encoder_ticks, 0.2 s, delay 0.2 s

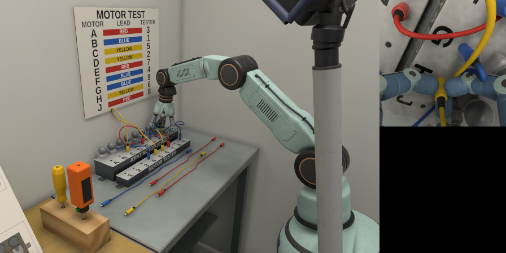R joints 12 38 59 4 64 -15, 631 -129 69, 13 0 -99, 99 2 13, 7, tips 0 -13 132, 8 5 131, -9 6 132. Torso joints 136. Base. Camera -106 853 587, 48 -80 -37, -85 -53 3
2188,2482,2725,2098,2774,1883,7,0,-13,132,8,5,131,-9,6,132,136,0,0,2048

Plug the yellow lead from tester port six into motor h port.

2188,2482,2726,2098,2775,1883,6,0,-16,131,12,7,130,-11,7,131,135,0,0,2048
